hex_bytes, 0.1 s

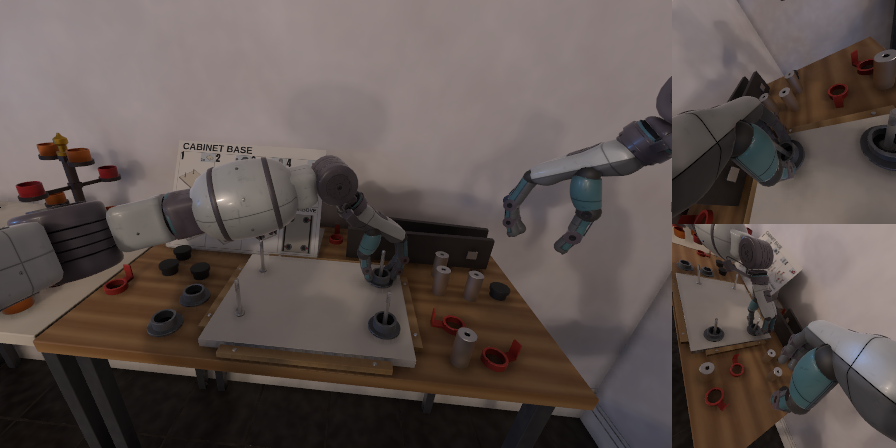R 361 216 458, 0 100 0, -58 0 81, 52, tips 21 22 153, 34 94 154, 9 94 154. L 123 392 584, 1 100 1, -95 1 -31, 33, tips 22 -31 153, 34 -87 155, 9 -84 154. Camera 436, 2 43 90, 100 -5 0

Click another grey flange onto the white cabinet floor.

8007FF8008008008009188008008008008008008008008008057FD82F800800800D84800800800800800800800800800
